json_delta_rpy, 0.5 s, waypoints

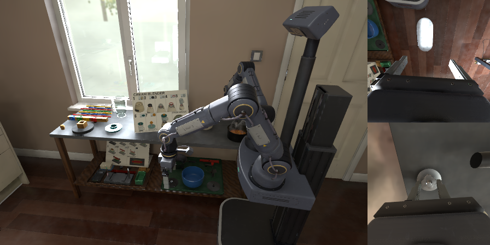R 247 -668 36, 0 0 -100, -13 99 0, 40. L 493 264 159, 0 0 -100, 0 100 0, 110. Base. Camera 300 935 811, 17 -86 -48, -98 -19 0

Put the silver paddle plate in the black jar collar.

{"right": {"position": {"x": 0.3, "y": -0.1, "z": -1.1}, "rotation": {"roll": -0.1, "pitch": 0.0, "yaw": 0.0}, "grip": 0.00}, "left": {"position": {"x": -0.1, "y": 0.1, "z": 0.0}, "rotation": {"roll": -0.1, "pitch": -0.1, "yaw": 0.0}}, "base": {"forward": 0.2, "left": 0.0, "turn_left": 0.0}}
